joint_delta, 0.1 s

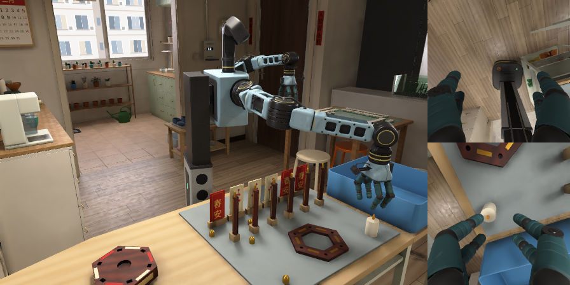R joints 117 94 -124 63 -87 83 59, 325 -687 122, -1 2 -100, 0 100 2, 44, tips 19 -30 131, 19 30 131, -19 30 131, -19 -30 131. L joints 108 41 -90 107 -73 97 -23, 430 129 291, 0 0 -100, 0 -100 0, 112, tips 19 66 131, 19 -66 131, -19 -66 131, -19 66 131. Torso joints 757. Base. Camera -372 -1435 620, 22 92 -32, 97 -24 -1

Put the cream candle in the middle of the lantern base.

R454452455406577433442501t500500500i500501500m500501500r500499500 L500501500501501500500500 B500500500
